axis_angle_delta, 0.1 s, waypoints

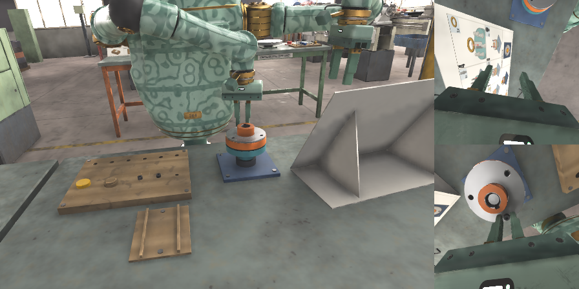R 285 146 104, 0 0 -100, -29 -96 0, 17. L 386 375 242, 1 -9 -100, -100 -2 0, 59. Base. Camera 1065 0 408, -90 8 -43, 11 99 -5

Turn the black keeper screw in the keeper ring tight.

right position: 0.0 0.0 0.0; rotation: 0.00 0.00 1.00 28.0
left position: 0.1 0.0 0.1
